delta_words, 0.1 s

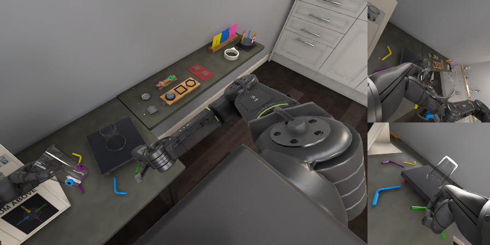R -163 646 267, -12 99 -7, -71 -4 70, 0, tips 15 30 89, 16 44 91, 6 37 53, -8 35 48, -18 34 43. L -335 436 177, 94 -8 32, 22 -58 -79, 68, tips 13 4 105, 17 -79 107, 4 -73 106, -10 -72 102, -23 -73 92. Base. Head -41 54. Camera 702, 0 81 58, 100 0 0

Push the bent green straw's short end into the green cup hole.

R left 42 up 36 away 6 tipnear 7 ccw 4 tipleft 14t502513493i504486489m500500499r499501499l500501499 L right 18 down 20 near 2 tipaway 4 ccw 1 tipright 2 close 15t500495501i500500500m500507499r500499500l500500500 B500500500 E501500
